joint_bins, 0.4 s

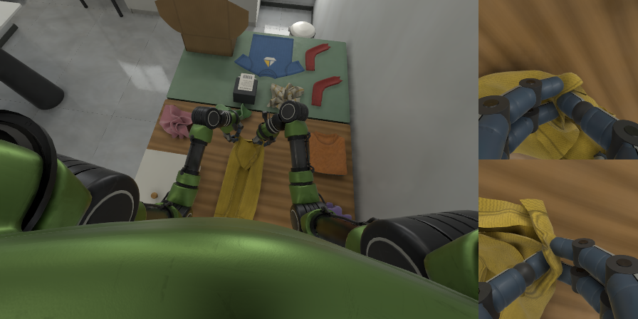R joints -15 6 104 42 -106 95, 469 -44 123, 8 2 -100, 38 -93 1, 0, tips 0 -13 144, 12 2 145, -12 0 146. L joints -8 -4 113 31 -72 151, 477 83 122, 0 -20 -98, 77 -63 13, 0, tips 0 6 145, 12 -4 147, -12 -5 146. Torso joints 672. Base. Camera 88 9 871, 35 5 -93, 15 -99 0

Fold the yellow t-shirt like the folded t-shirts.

128 125 139 130 128 135 0 128 128 128 128 128 128 128 128 128 128 127 136 128 120 131 0 128 128 128 128 128 128 128 128 128 128 128 128 128
